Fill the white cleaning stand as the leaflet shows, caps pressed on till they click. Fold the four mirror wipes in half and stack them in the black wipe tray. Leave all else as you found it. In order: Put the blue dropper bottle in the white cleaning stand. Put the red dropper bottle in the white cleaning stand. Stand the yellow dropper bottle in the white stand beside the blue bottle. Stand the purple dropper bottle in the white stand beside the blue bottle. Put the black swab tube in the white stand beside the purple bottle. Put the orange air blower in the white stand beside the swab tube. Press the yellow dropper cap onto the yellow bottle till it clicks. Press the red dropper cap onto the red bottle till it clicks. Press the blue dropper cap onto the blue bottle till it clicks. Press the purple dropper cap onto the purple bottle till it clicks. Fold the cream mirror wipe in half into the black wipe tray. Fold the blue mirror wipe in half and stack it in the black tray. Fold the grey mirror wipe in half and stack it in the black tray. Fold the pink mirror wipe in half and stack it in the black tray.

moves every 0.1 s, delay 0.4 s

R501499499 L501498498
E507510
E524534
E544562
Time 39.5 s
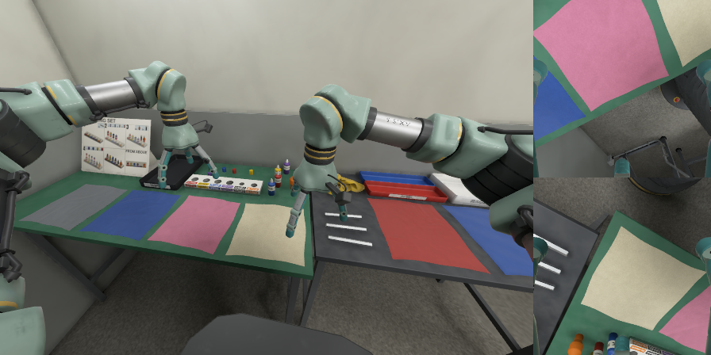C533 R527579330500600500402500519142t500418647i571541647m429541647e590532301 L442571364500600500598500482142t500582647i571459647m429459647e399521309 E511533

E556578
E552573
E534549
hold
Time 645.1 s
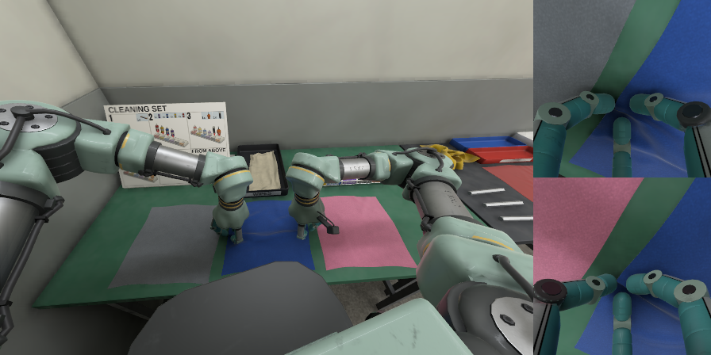C544 R530624322514599501401514492017t500482644i514508644m487507643e591570329 L473624318486599500542506590023t500519645i518490646m484490646e420535300 E483543

Ri503502502m497502502 L499499499t500504502m494498502
R500499499i503503502
Ri504503502m497502502 Lm494498502
hold
Rm496502501 Lm495498501
hold
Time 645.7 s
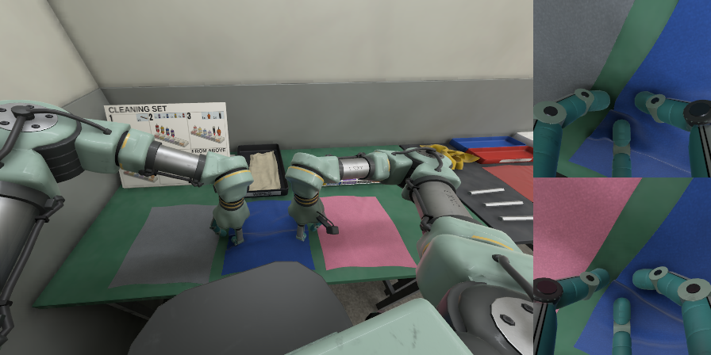C544 R529624322514599501401514492026t500478646i518510646m482510646e590570330 L473624318486599500542506590028t500523646i519489647m482489646e420535300 E483543

R499501500499500500500 L500502500499500500500
Ri504503501 L500503500
R498502500498500500500i504503502m496502502 L501504501498500500500m497498502
R498503501i504503502 L500505500m497499502
Rm496503502 L500505500
Ri504504502
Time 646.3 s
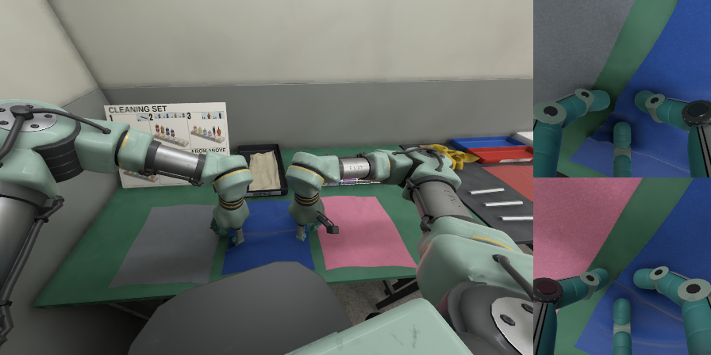C544 R529624323514599500401514492028t500478646i519510646m481511646e591570330 L473624318487599499542507590030t500522646i519489647m480488646e420535300 E483543

Ri504505502m495504502 Lt500504502m497501502
Rm494505503
Ri504506502 Lt500505502
Rm494506503
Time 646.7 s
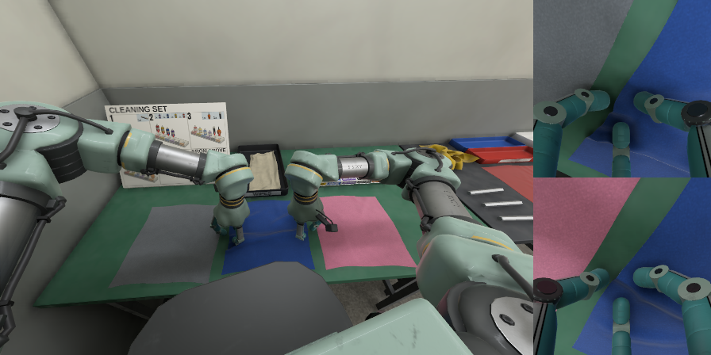C544 R529624323514599499401513492027t500478646i520510646m482509646e590571330 L473624319487599498542508590029t500521646i519489647m480487647e421535301 E483543

Lm498502501
Rt500505500i497501501m501501502 Lt500498501i495503500m503504500
Ri496500501m502500501 Lt500496501m504504500
Rt500505500i496499500m503499501 L501506499
R499503499t500501500i496500500m501500500 L501506499499501501500t500496500m505505500
R499503499t500505498i491497497m508497497 Lt500493497i492504496m508507496
R499503499t500511495i483494492m515493493 L501506498t500486493i482510490m518514490
R499503500t500513493i480491489m518491490 L500506499t500483491i479512486m522516486
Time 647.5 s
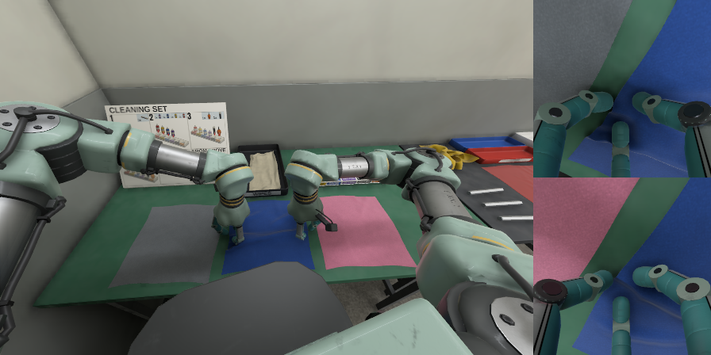C544 R529624323513599499401513492023t500483646i520509647m483508646e590571330 L473624319487599498542507590024t500519647i515491647m481487647e421535301 E483543

Rt500507497i489495495m509495495 Lt500490495i488507492m512508492
Rt500501500i496499499m504499499 Lt500497499i495503498m504502498
Rt500498502i498501501m502501501 Lt500500501i498501500m501500501
R499498498i499501501m501501501 Lt500501502i500500501m499499502
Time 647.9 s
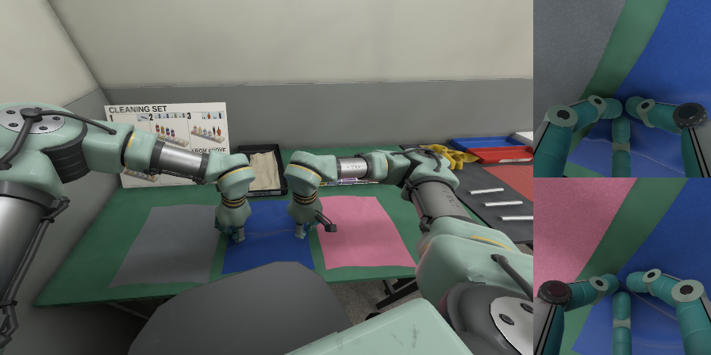C543 R530624325514599499401513492000t500492642i508504642m493503642e591570331 L476624321487599497543508590000t500508642i503498641m494497641e423535303 E483543

Rt500498501i501502501m499502501 Lt500502502i501499502m498498502
Rt500498502i502502502m498502502 Lt500503502i502499502m497498502
Rt500498502i503502502m498502502 Lt500503502i503499502
Rt500498501i503503502m497503502 Lm497498502
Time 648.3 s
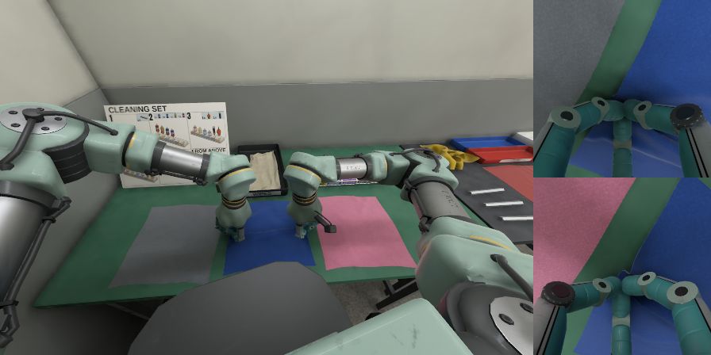C543 R530624324514599499401514492002t500491644i508504643m493503643e591570330 L476624320486599497543508590000t500509643i505497643m492496643e423535302 E483543

Rt500498501i504503502m496503502 Lt500505503i503499501m496497502
R500500499t500489502i511507503m488508503 L498502498t500513504i510494502m489493503
Rt500476502i523514503m477514503 L497502498t500521504i522488503m479487504
R501499499t500473501i528516503m472517503 Lt500526503i526485501m474485503
Rt500479499i527516502m472517502 L497502500501500500500t500532503i520488500m475485502
R502501500501500499500t500489499i524514501m475515501 Lt500530502m477486501
Ri520512500m478513500 L498503500t500528502i505497500m479488501
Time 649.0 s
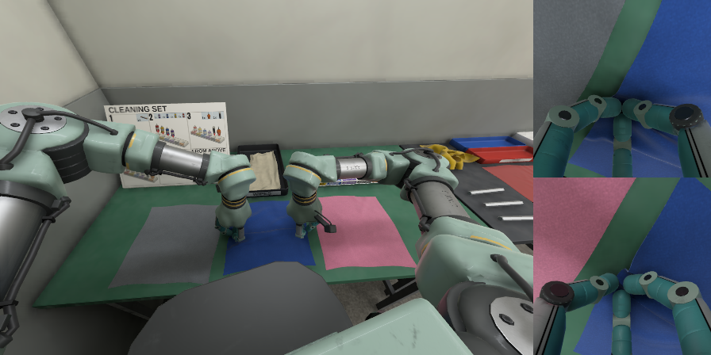C543 R530624324514599499401514492013t500482647i512506644m489506644e591570331 L475624320486599497543509590010t500511643i512493646m488494644e423535302 E483543

R502502500i516510500m480511501 L498503500t500524501m482490501
R502502499500500500500m484509501 L497504499t500520502m485492502
hold
R501502500i507504501 L497504499t500499502i494504499m503502501
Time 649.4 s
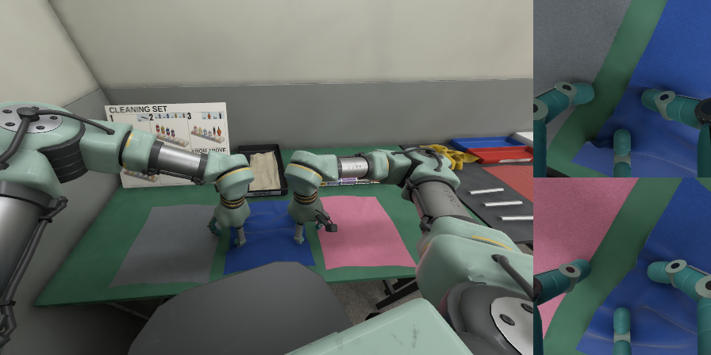C544 R529624323514599500401514492066t500457647i535520645m467520645e590570330 L473624319487599498543508590059t500535644i535479647m468481645e421535301 E483543

R501502500i506503501m488505501 L497504500t500489500i486508496m514507499
R502502500i505502502m489504502 Lt500481498i478513493m523512495
Ri503501502 L496504499t500481496i482511493m522512494
R502502499i502499502m492501502 L495503497t500500501i510494503m494497502
